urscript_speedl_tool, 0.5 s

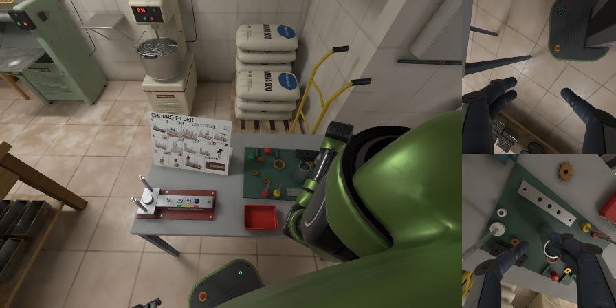R 416 731 476, -9 99 -6, -81 -11 -58, 30, tips 0 -24 146, 12 23 147, -12 23 147. L -242 838 -79, -11 96 25, 38 27 -88, 70, tips 0 44 145, 12 -43 147, -12 -43 147. Base. Head -28 54. Camera 1736, 0 81 58, 100 0 0

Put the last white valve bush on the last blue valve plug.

speedl(in_tool([0.061, -0.147, 0.129, 0.03, 0.00, -0.02]), a=5) # right
rq_move(193) # right
set_thumb([0.000, 0.000, 0.000]) # right
set_index([0.000, 0.000, 0.000]) # right
set_middle([0.000, 0.000, 0.000]) # right
speedl(in_tool([0.001, 0.000, 0.000, 0.00, 0.00, 0.00]), a=5) # left
rq_move(113) # left
set_thumb([0.000, 0.000, 0.000]) # left
set_index([0.000, 0.000, 0.000]) # left
set_middle([0.000, 0.000, 0.000]) # left
set_base([0.000, 0.000, 0.000])
set_head([0.00, 0.00])
